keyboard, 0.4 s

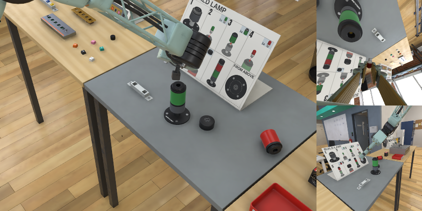R 40 825 1120, -14 63 77, -93 -34 10, 18. Base. Camera 1009, 0 69 72, 100 0 0

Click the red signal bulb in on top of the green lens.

> d21 r12 s71 i20 q16 l7 x8
